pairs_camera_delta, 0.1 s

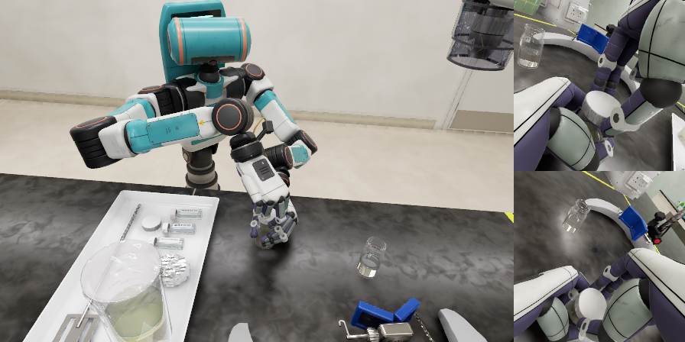R 26 95 675, -5 81 58, 65 47 -60, 34, tips 18 17 122, 24 67 123, 6 64 123, -8 28 66, -17 31 57. L 11 144 692, -60 73 -33, -77 -40 51, 13, tips 16 -29 119, 22 -58 120, 6 -57 121, -8 -29 63, -17 -31 56. Camera 557, 4 -81 -58

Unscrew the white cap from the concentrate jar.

R: position x=+3 y=+0 z=+3 rotation rx=+0.7 ry=-13.0 rz=-9.3 grip=-16 thumb thumb_x=+0 thumb_y=+39 thumb_z=-15 index index_x=-3 index_y=-22 index_z=-7 middle middle_x=-1 middle_y=-19 middle_z=-9 ring ring_x=+0 ring_y=+0 ring_z=-3 little little_x=+0 little_y=+0 little_z=+0 | L: position x=-1 y=+5 z=+2 rotation rx=+0.1 ry=-0.2 rz=+0.3 grip=-13 thumb thumb_x=+0 thumb_y=-39 thumb_z=-20 index index_x=-1 index_y=+17 index_z=-7 middle middle_x=-1 middle_y=+22 middle_z=-14 ring ring_x=+0 ring_y=+0 ring_z=-1 little little_x=+1 little_y=+0 little_z=+1
